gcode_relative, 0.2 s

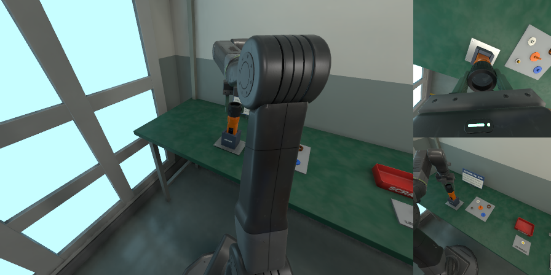R 488 275 201, 0 0 -100, 47 -89 0, 56. Base. Camera -96 48 512, 67 43 -60, 54 -84 0

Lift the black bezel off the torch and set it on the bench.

G91 G1 X0.3 Y-0.4 Z17.2 A0.0 B0.0 C0.0 S44.6
